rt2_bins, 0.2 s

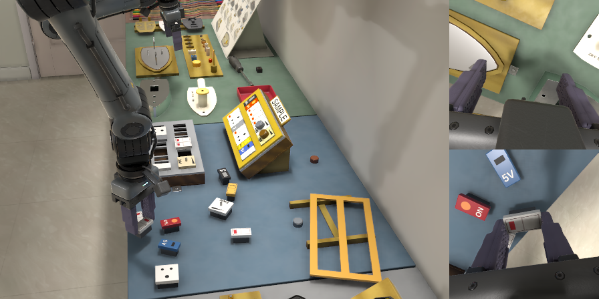R 95 -476 67, 0 0 -100, -73 -68 0, 43. L 292 356 151, 10 14 -99, 14 -98 -12, 94. Base. Camera 80 -1340 789, 19 82 -54, 97 -23 0

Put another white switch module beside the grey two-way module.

0 135 160 138 128 128 173 169 128 128 128 128 128 128 1 128 128 128
